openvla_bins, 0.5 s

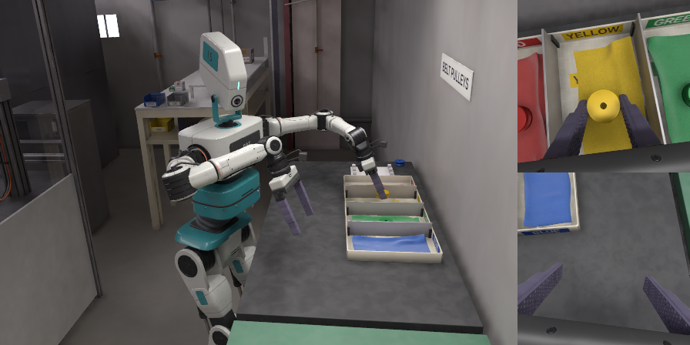R 138 152 1484, 40 90 18, -38 35 -86, 128. L 495 82 1896, 45 85 27, -14 36 -92, 49. Base. Camera 844, -5 -93 -36

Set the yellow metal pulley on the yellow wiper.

128 128 128 128 128 128 255 129 156 138 128 129 128 80 128 128 128
